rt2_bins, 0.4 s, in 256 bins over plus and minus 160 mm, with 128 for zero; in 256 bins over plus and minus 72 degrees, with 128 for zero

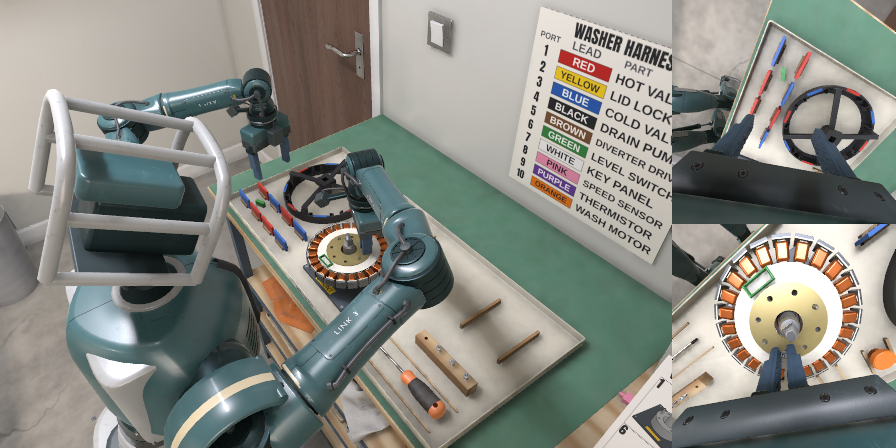R 453 92 99, -1 2 -100, 38 92 1, 10. L 403 409 153, -1 -1 -100, 97 25 -1, 80. Base. Camera 19 -561 878, 36 65 -67, 83 -55 -7

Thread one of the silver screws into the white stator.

0 128 129 128 127 128 39 255 128 128 128 128 128 128 69 128 128 128
